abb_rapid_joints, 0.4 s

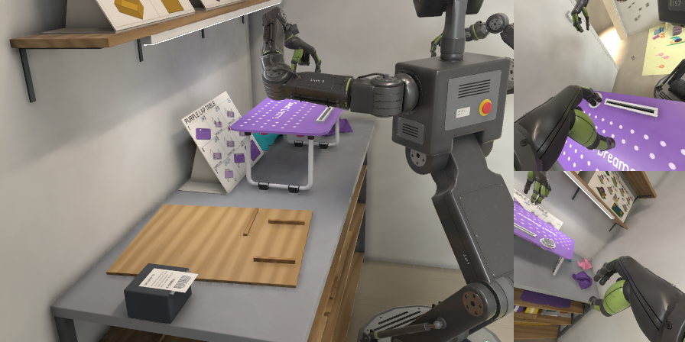R joints -20 76 57 124 101 -63 -1, 397 -338 384, 41 23 -88, 77 43 47, 31, tips 15 24 124, 24 69 125, 6 69 125, -10 40 66, -21 39 59. L joints 93 39 -59 73 114 -100 -47, 498 187 371, -1 0 -100, 2 100 0, 77, tips 15 -1 125, 24 -92 126, 6 -93 125, -10 -40 66, -21 -39 60. Torso joints 407. Base. Camera -1077 1164 742, 84 -41 -36, -46 -89 -5
T_ROB_R: MoveAbsJ [-19.7,76.4,57.0,123.8,101.0,-62.6,-0.6], vmax, fine, tool0;
T_ROB_R: g_MoveTo 30.6;
T_ROB_R: Set_thumb [14.9,23.7,124.0];
T_ROB_R: Set_index [23.8,69.2,125.4];
T_ROB_R: Set_middle [6.4,69.4,125.2];
T_ROB_R: Set_ring [-9.8,39.9,65.8];
T_ROB_R: Set_little [-21.2,38.8,59.3];
T_ROB_L: MoveAbsJ [93.5,39.4,-59.0,73.1,114.0,-99.9,-47.0], vmax, fine, tool0;
T_ROB_L: g_MoveTo 76.8;
T_ROB_L: Set_thumb [15.1,-0.6,124.6];
T_ROB_L: Set_index [23.7,-92.4,125.7];
T_ROB_L: Set_middle [5.9,-92.5,125.4];
T_ROB_L: Set_ring [-9.7,-40.3,66.0];
T_ROB_L: Set_little [-21.4,-38.7,60.0];
Set_torso [407.4];
Set_base [0.0,0.0,0.0];

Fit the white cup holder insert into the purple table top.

T_ROB_R: g_MoveTo 30.4;
T_ROB_R: Set_thumb [15.0,23.9,124.0];
T_ROB_R: Set_index [23.8,69.1,125.4];
T_ROB_R: Set_middle [6.4,69.4,125.3];
T_ROB_R: Set_ring [-9.8,39.8,65.8];
T_ROB_R: Set_little [-20.9,38.8,59.3];
T_ROB_L: MoveAbsJ [93.6,39.9,-58.7,73.1,114.3,-100.6,-47.0], vmax, fine, tool0;
T_ROB_L: g_MoveTo 77.1;
T_ROB_L: Set_thumb [15.2,-0.7,124.6];
T_ROB_L: Set_index [23.7,-93.2,125.7];
T_ROB_L: Set_little [-21.2,-38.6,60.1];
